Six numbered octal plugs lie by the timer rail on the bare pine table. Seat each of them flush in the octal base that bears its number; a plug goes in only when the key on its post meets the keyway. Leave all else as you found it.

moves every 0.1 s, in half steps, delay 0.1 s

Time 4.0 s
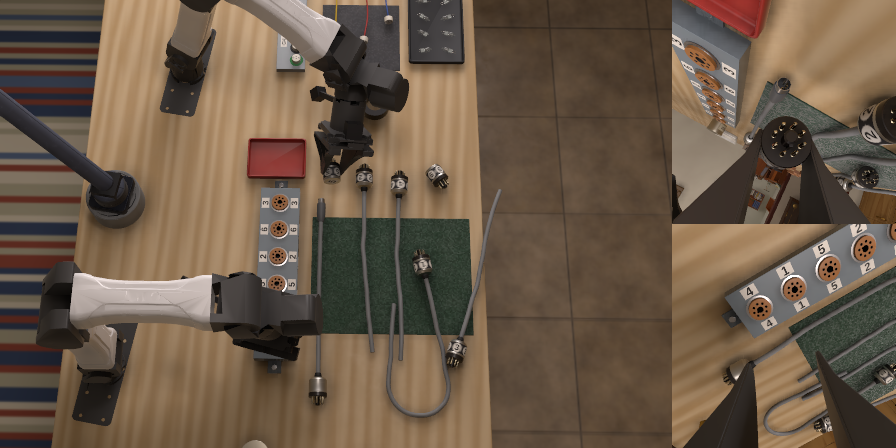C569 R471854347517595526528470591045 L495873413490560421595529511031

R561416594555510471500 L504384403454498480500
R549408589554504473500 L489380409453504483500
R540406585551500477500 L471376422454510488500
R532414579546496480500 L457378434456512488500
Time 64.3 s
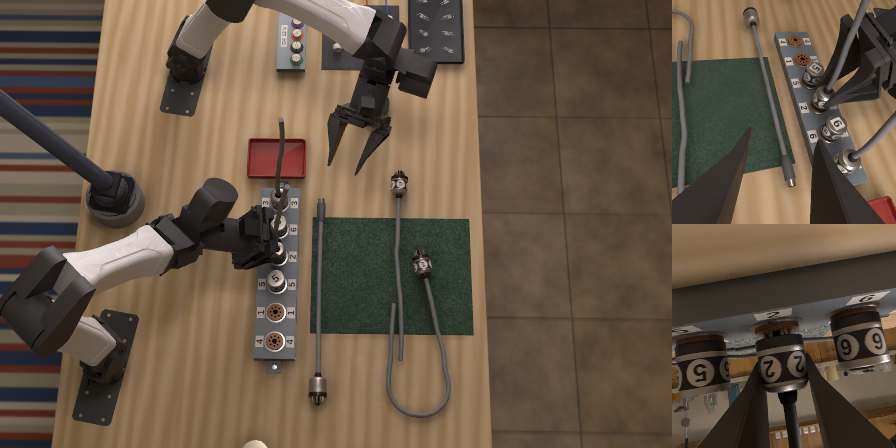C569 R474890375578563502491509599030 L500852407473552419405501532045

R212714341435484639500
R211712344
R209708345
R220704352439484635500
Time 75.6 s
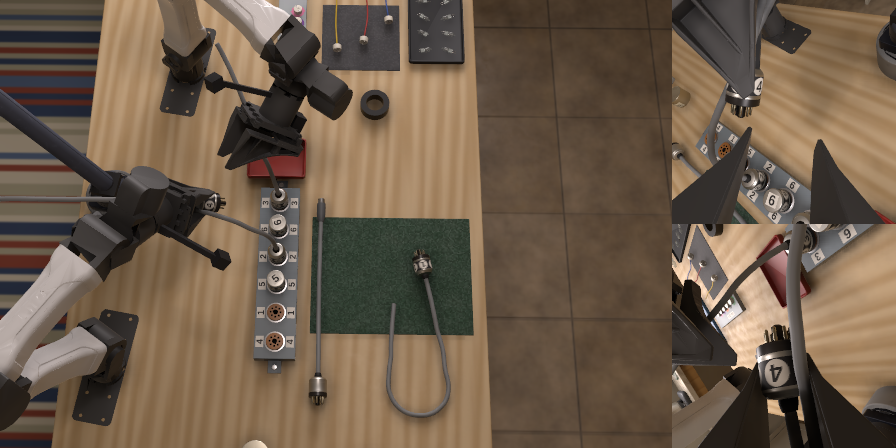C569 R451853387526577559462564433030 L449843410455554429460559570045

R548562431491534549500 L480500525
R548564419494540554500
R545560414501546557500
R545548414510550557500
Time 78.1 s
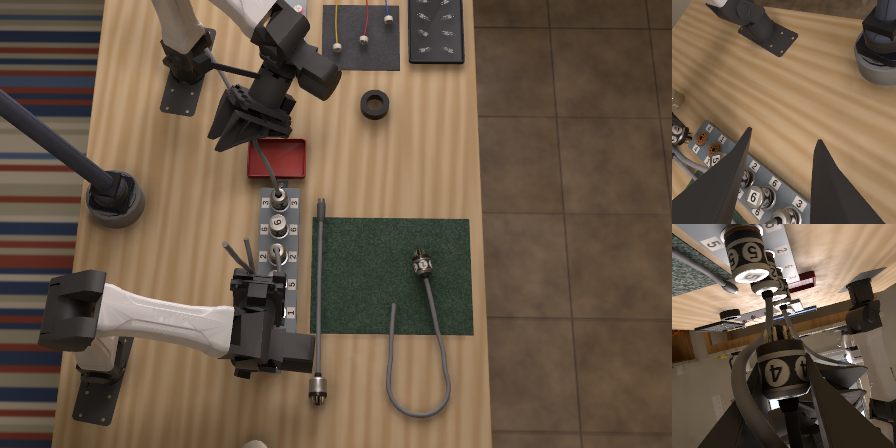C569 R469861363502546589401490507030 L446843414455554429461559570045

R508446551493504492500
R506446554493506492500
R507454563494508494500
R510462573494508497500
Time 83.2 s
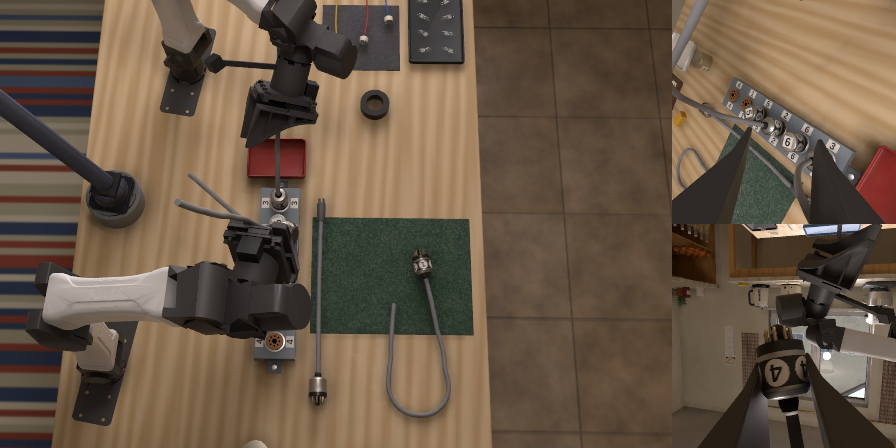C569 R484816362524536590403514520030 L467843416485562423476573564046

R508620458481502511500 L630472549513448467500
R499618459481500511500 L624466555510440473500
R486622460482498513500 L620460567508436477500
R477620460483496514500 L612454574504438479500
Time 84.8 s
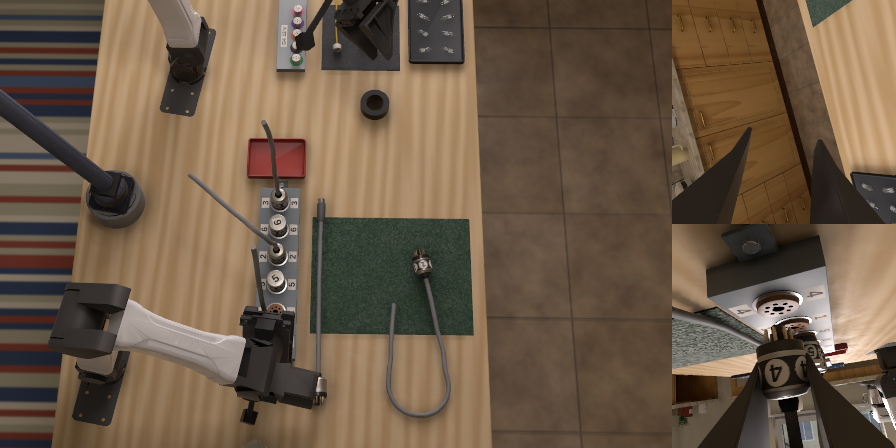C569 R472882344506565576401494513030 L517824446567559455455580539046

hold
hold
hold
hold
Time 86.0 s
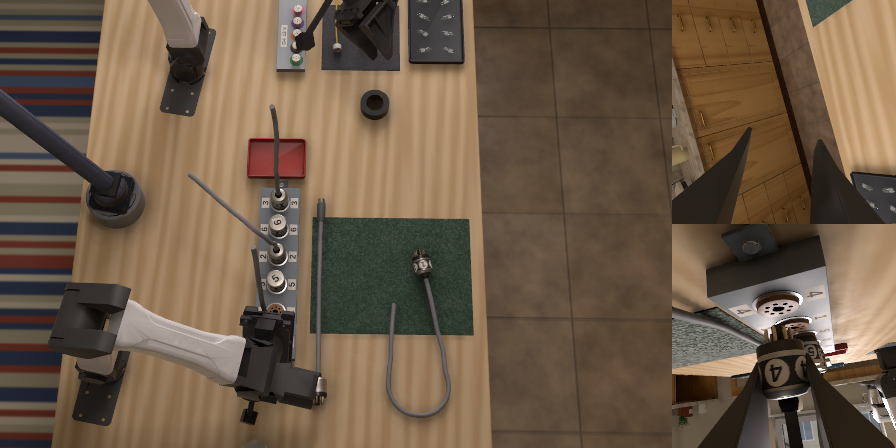C569 R472882344506565576401494513030 L517824446567559455455580539046

R497514502500506504500
hold
R500502500
hold
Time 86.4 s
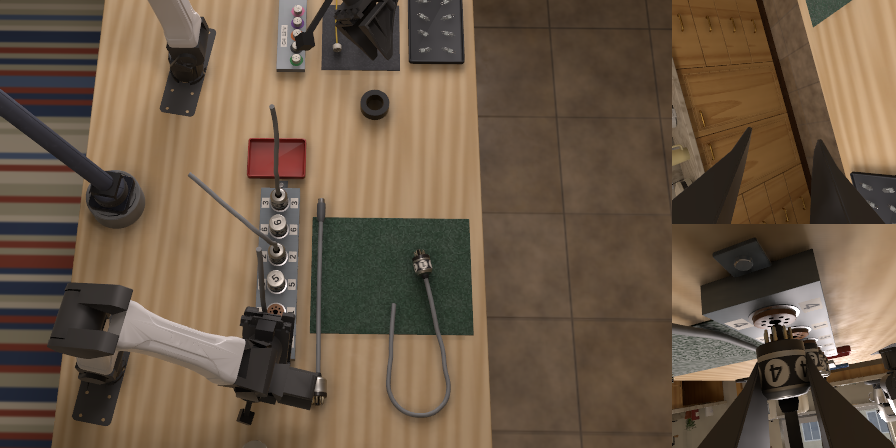C569 R472884344506565575401492515030 L517824446567559455455580539046

hold
hold
R503504501502498499500
R503510501
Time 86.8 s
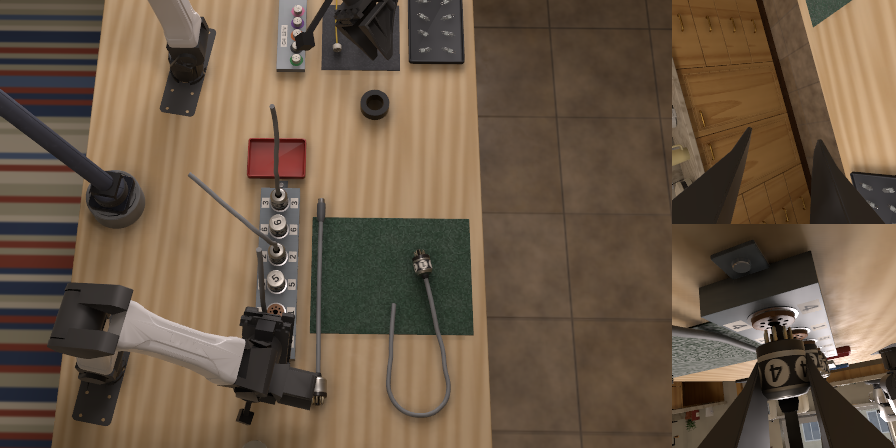C569 R471884344506565576401492515030 L517824446567559455455580539046

R503516501499496498500
R497520499498498501500
R498516497498500501500
hold
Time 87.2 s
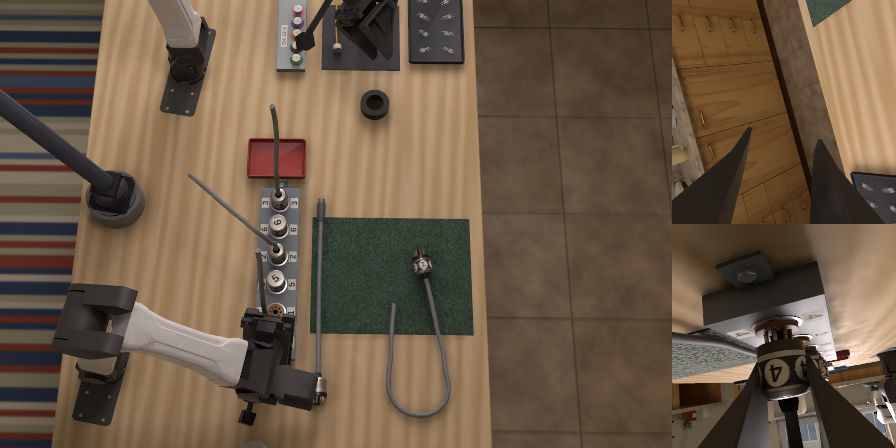C569 R471886344506565575401492514030 L517824446567559455455580539046

R497514499
hold
R497520495495498503500
R491554480483494507500
R481594460469492511500
R471626443455488514500
R463654424442484520500
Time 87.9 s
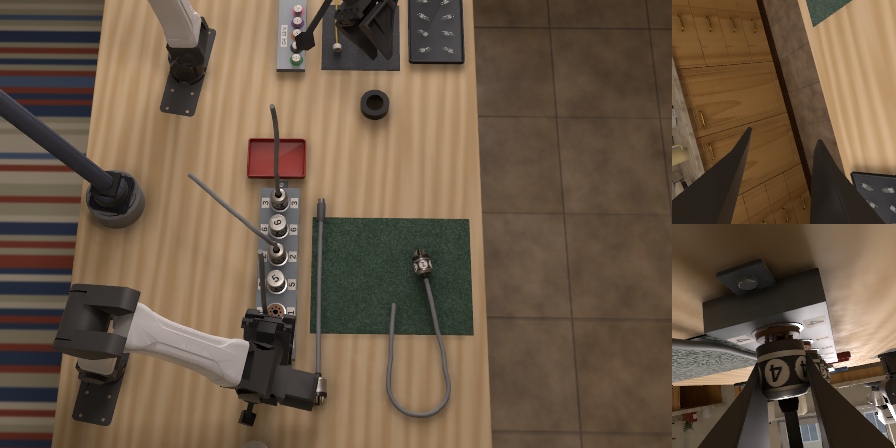C569 R471887343505567574401492514030 L517824446567559455455580539046

R461656421440482521500
R466644421
hold
R469636426447484517500
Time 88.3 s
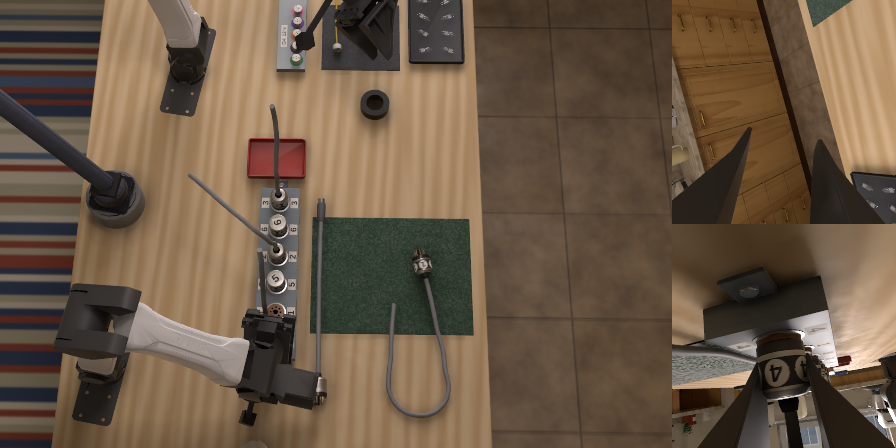C569 R471888344505566575401492514030 L517824446567559455455580539046

R480604445460490511500
R494564469477494504500
R499520491493500500500
R506486510508502498500
R507478512510502497500
R510478513509502495500
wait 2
R506490506503502498500
R503500505500500500514
R502500503
R502500503
hold
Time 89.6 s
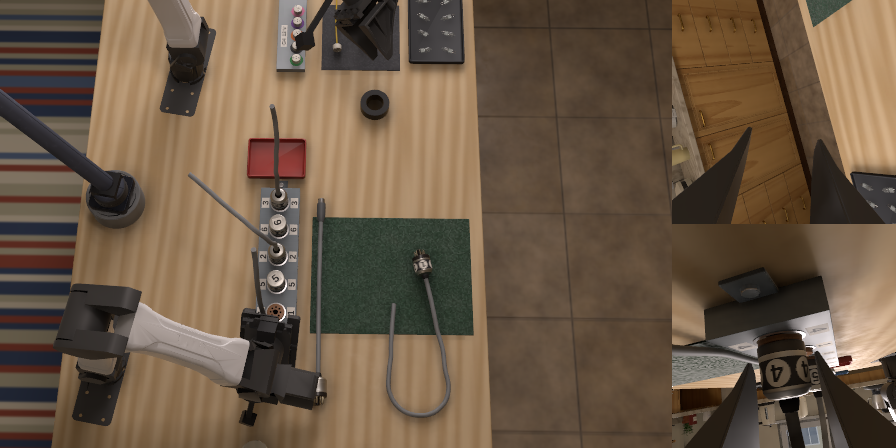C569 R472888344505566574401492514044 L517824446567559455455580539046

R501496502
R499474487
R498450469
R501430437493508504500
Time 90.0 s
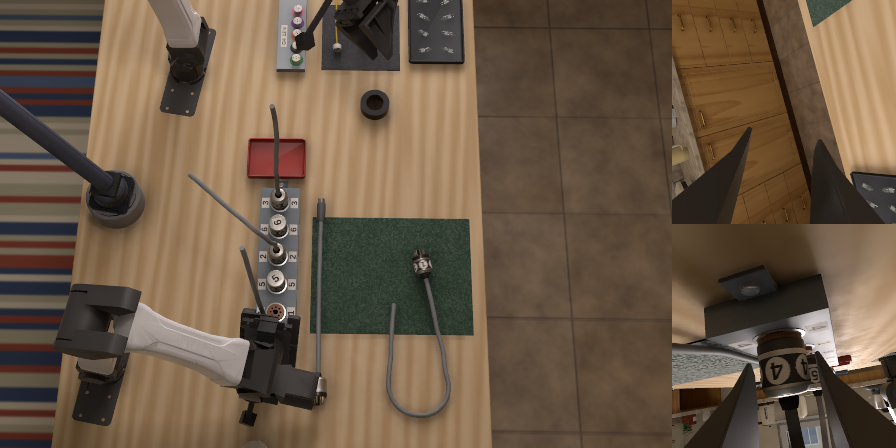C569 R471885342505566575401491514044 L517824446567559455455580539046

R505422412482518508500
R511430392465534516500
R513442382451548519500
R511444378445560520500
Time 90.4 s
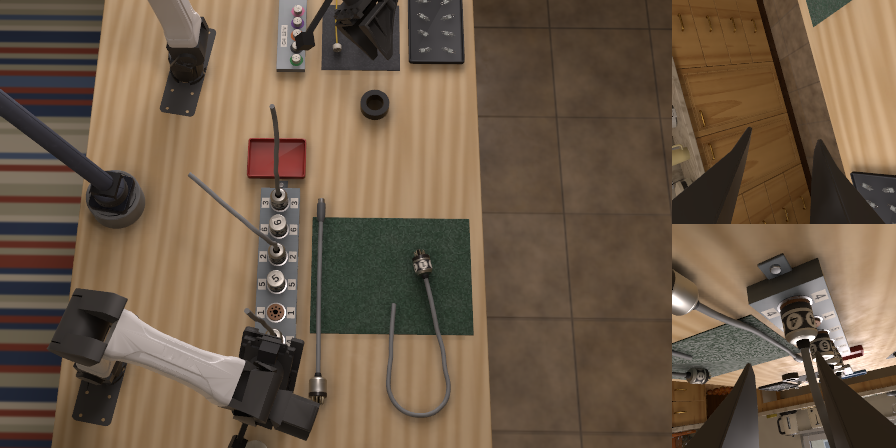C569 R473873325510578562406487531044 L517824446567559455455580539046

R507436380446568515500
R504428387449574508500
R502426400454576504500
R518438434463578500500
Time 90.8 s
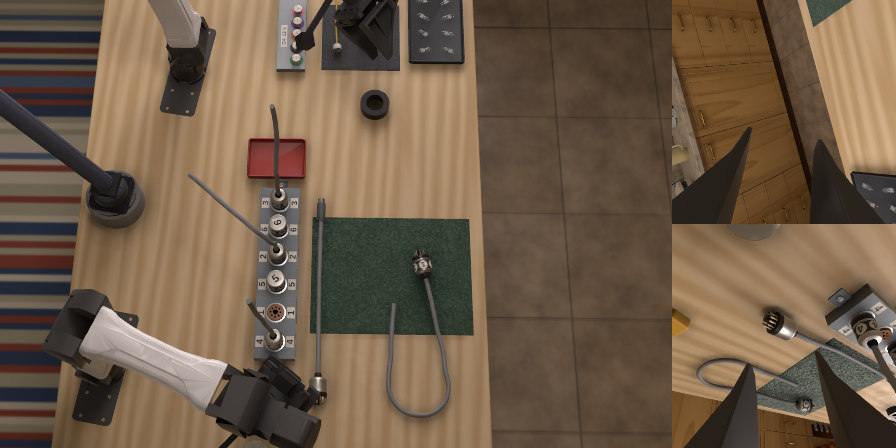C569 R474861302521595523432498573044 L517824446567559455455580539046

R536454475474582494500
R558474513486584487500
R577490545494582482500
R592498567500582477500
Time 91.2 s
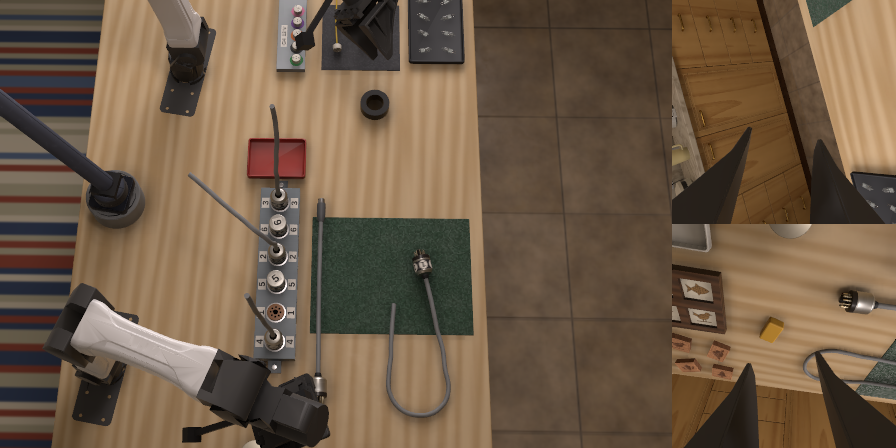C569 R482853299529596493481512597044 L517824446567559455455580539046

R595498577504580470500
R597496585508580463500
R598492589513578458500
R597488592517574458500
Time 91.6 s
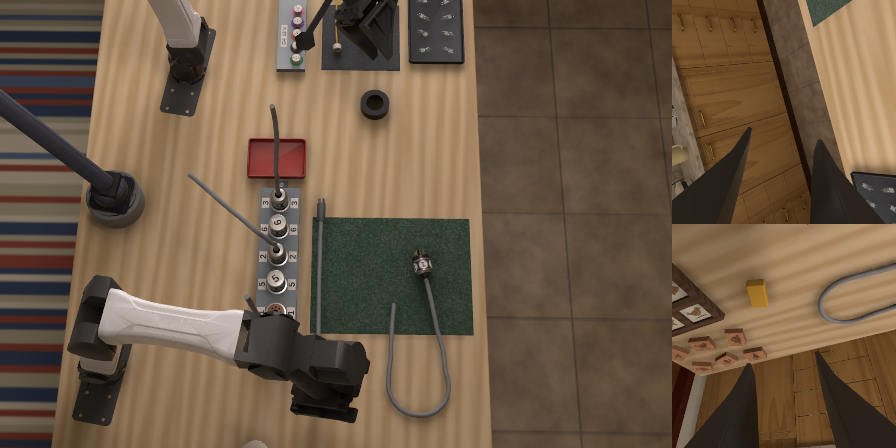C569 R500853314540589478537506593044 L517824446567559455455580539046

R596484595522572455500
R591480598525568451500
R588476600528564449500
R585468603534560448500
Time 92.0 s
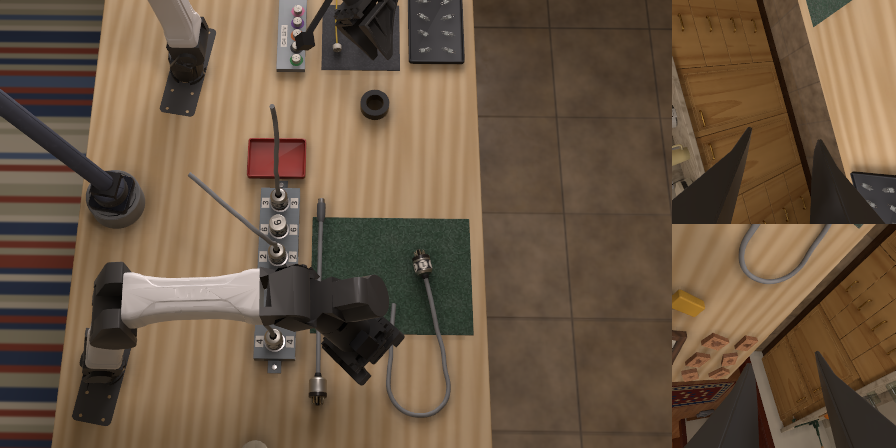C569 R517850332553579469573477564044 L517824446567559455455580539046

R580464606541558446500
R566468603541552451500
R557484599541542460500
R542532580533520485500
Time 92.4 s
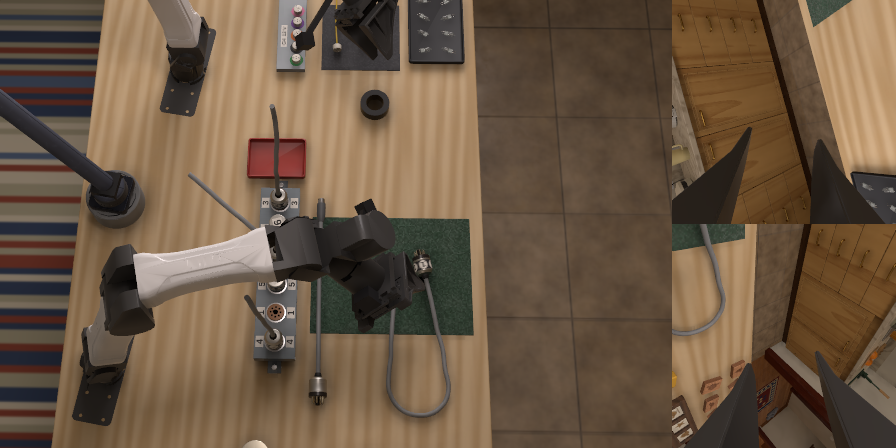C569 R531844352566567466575439524044 L517824446567559455455580539046

R524582562526496508500
R509616552521482525500
R499628547522476531500
R491630544524476534500
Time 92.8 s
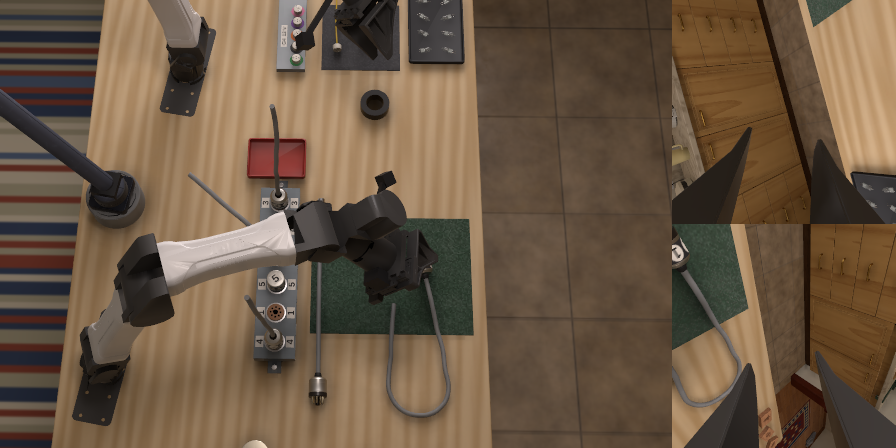C569 R535859364561577480579441514044 L517824446567559455455580539046

R484628540524476534500
R483610531521480529500
R484588521517484522500
R490552510510492513500
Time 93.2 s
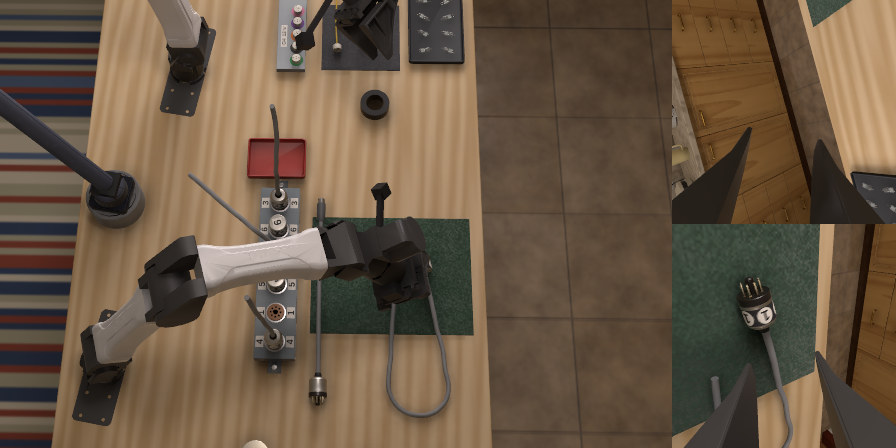C569 R532881371545589501588456519044 L517824446567559455455580539046

R498526504
hold
hold
R508518502
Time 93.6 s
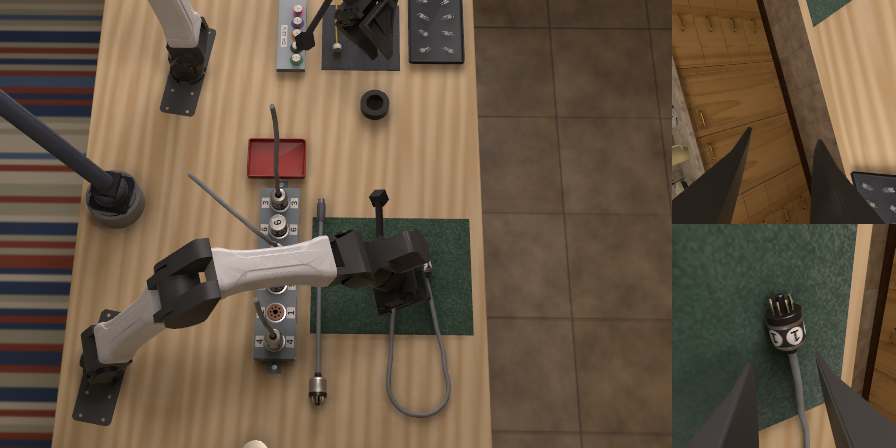C569 R531885372542591504589458519044 L517824446567559455455580539046

R517528506502500499500
R526540506
R531546505
R531542505
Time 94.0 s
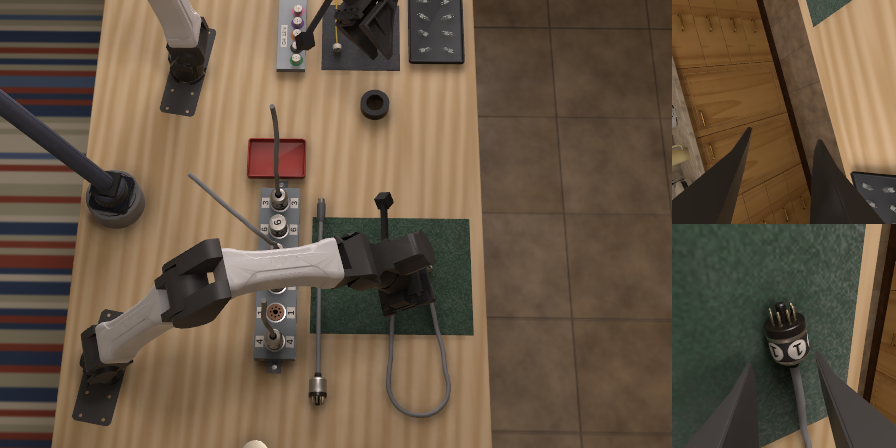C569 R535892374541591504589459519044 L517824446567559455455580539046

R526532501
R516518504
hold
hold
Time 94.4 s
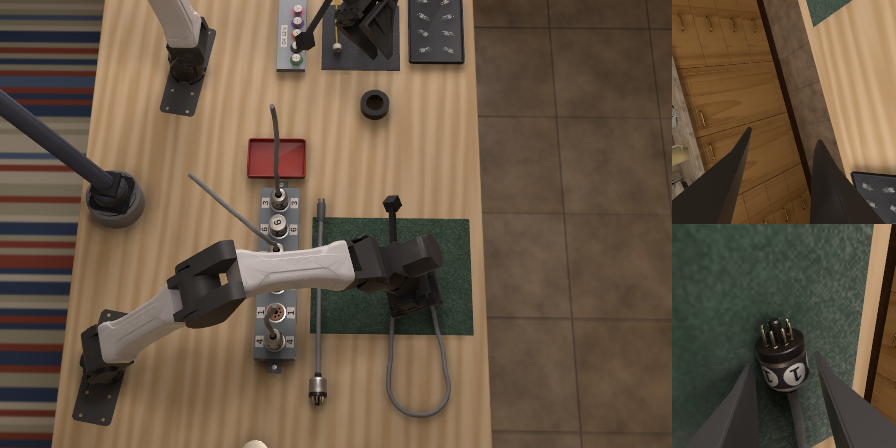C569 R538895374542591504589458519044 L517824446567559455455580539046

R504510500
hold
R505512501502498499500
R507514500502498499460
R504514500500498500460
R500510500499500503460
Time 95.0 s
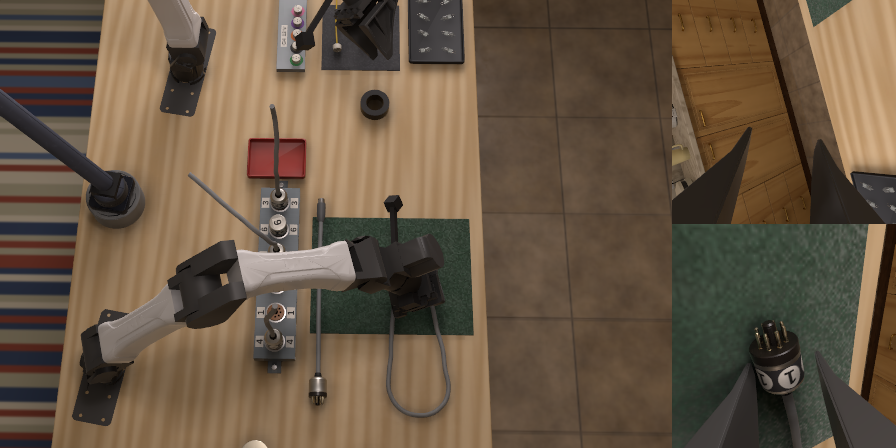C569 R539896374543590505588457519031 L517824446567559455455580539046

R500508500501500502490
R501502495500500500490
R499478498494500497490 L500496500
R499448498486500492500 L500498500500500500500
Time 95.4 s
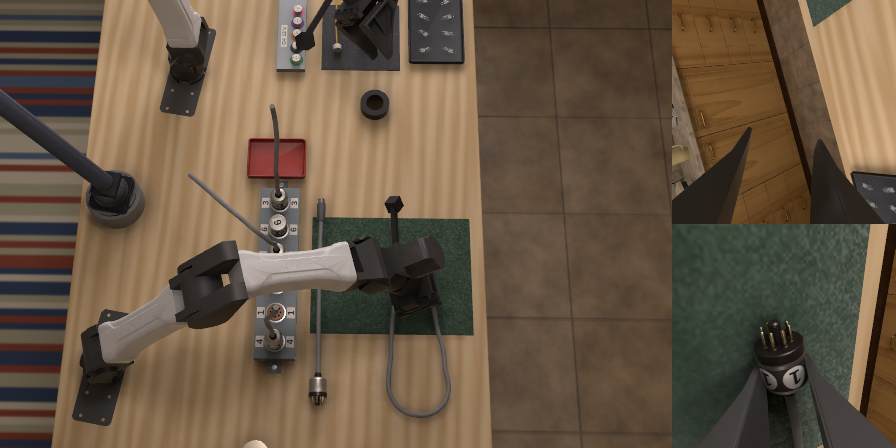C569 R539895374543590505588457520030 L517824446567559455455580539046

R498422492479500484500 L501500502
R497406495475500477500 L498500497501502497500
R490400510483498478500 L499500487501508486500
R480400530493496481500 L496500472502516471500
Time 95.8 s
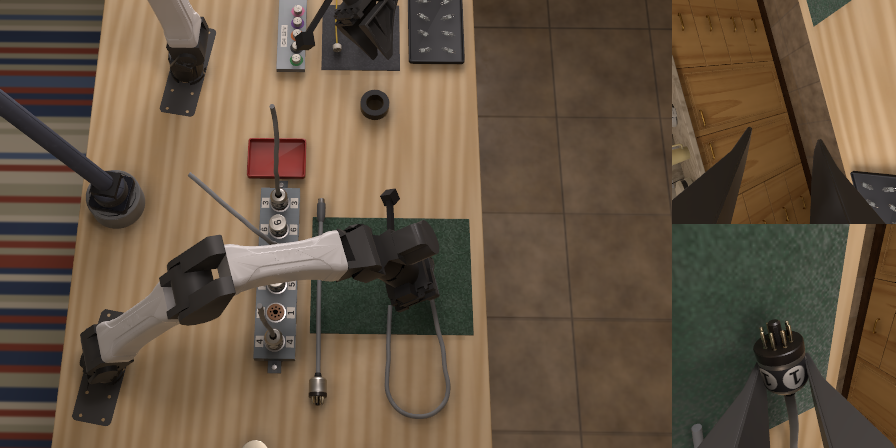C569 R538884373551586493584452526030 L517824446568558455457581540046

R471404554511494487500 L488502456504524456500
R464404569523492491500 L478500446506530443500
R461404576528490496500 L467500443505532437500
R458398575529488495500 L456498444506532434500
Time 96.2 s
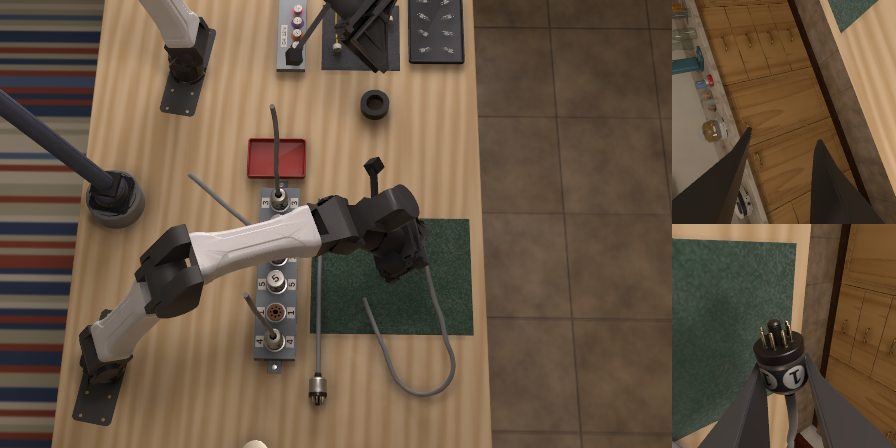C569 R532867384557582503579444525030 L514825437574537444491588546046

R456392572531488494500 L446502450504530435500
R449386568533488493500 L435502452503530434500
R446384566533488493500 L433504456503526438500
R443386561532486495500 L442504455503522445500
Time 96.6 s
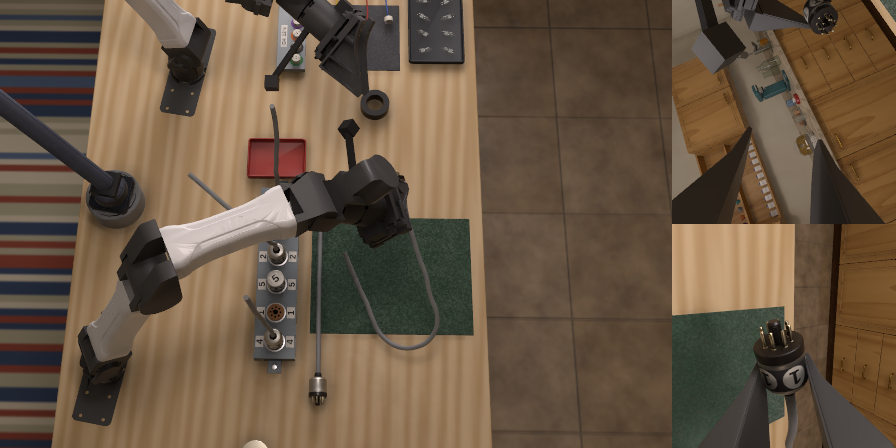C569 R523851398556579523577439520030 L503825428571506430538581545046

R447400552528488496500 L472500456501514462500
R455420538521492497500 L503498457500508479500
R471446521514494496500 L512496470
hold
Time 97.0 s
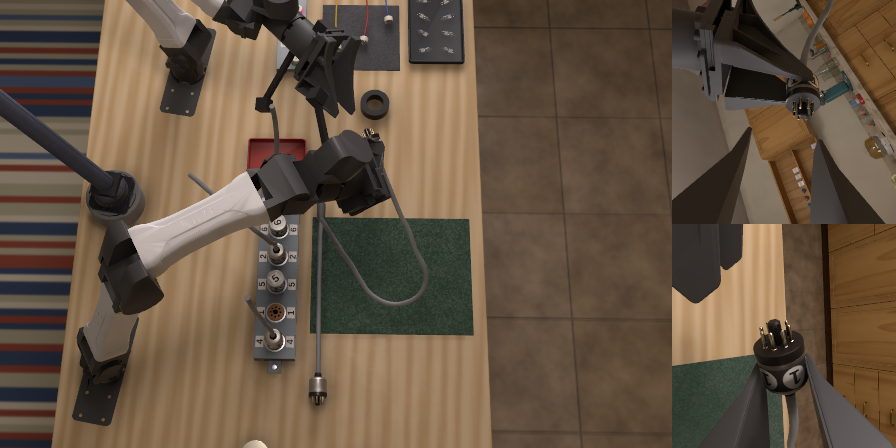C569 R514836407554574540576436515030 L499825419565491424558570541046

hold
R496482505
L502494499501500497500
R498480501502500496500
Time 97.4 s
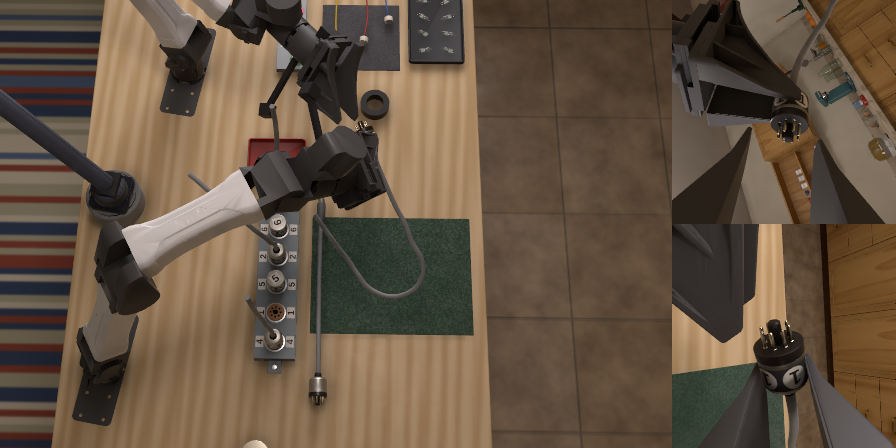C569 R513835408554574541576436515030 L500825419565491424558570542046

hold
hold
hold
R499482503
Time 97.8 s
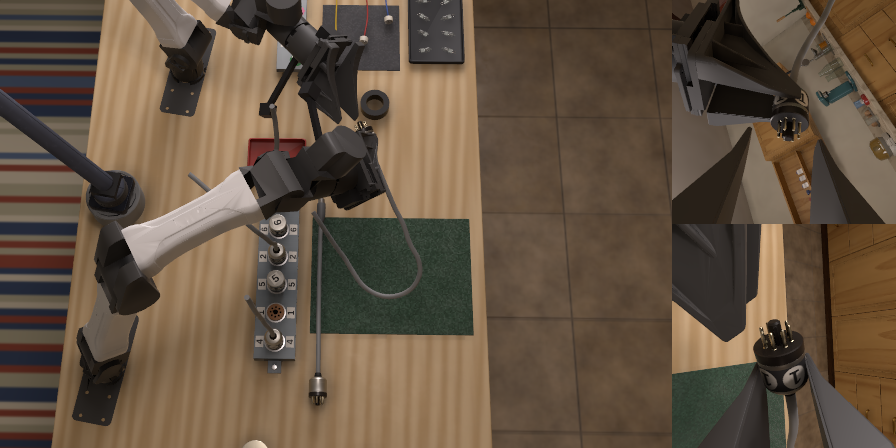C569 R513835407554574541576437515030 L500825419565491424558570542046

hold
hold
hold
hold
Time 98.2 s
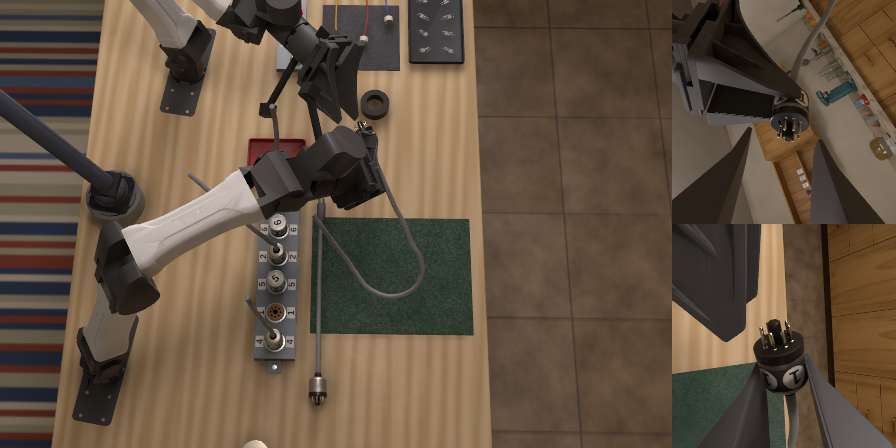C569 R513835407554574541576437515030 L500825419565491424558570542046

hold
L508500491500500500500
L520502482499502503500
L531504473499502505500
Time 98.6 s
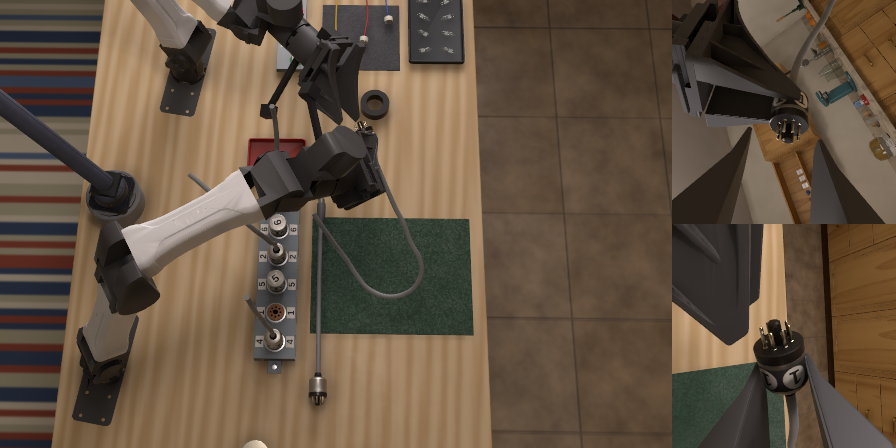C569 R513835407554574541576437515030 L501826417564492424558571541046

L537500467
L531494466
L523492473
L513494483
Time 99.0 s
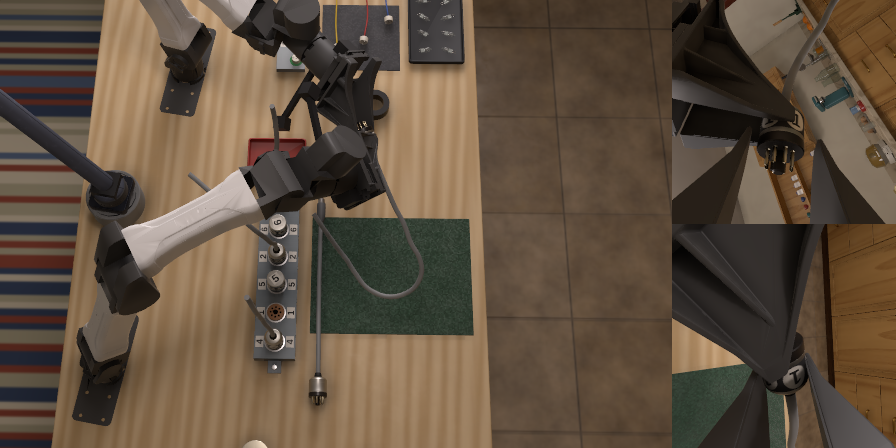C569 R513835407554574541576437515030 L507826412564493424556572541046

hold
hold
L503496498497500499460
L503496498497500499460
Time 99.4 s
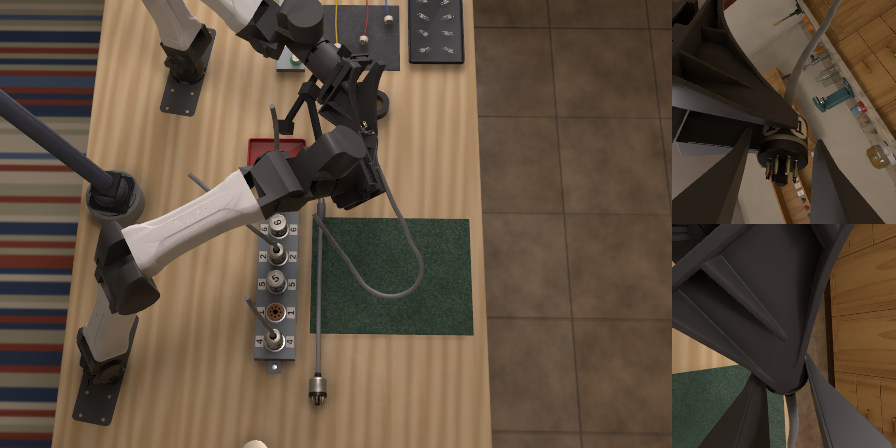C569 R513835408554574541576437515030 L508826411564492424556572541039

L500498496499500498461
hold
L502498499
hold
hold
R499482503502500496515
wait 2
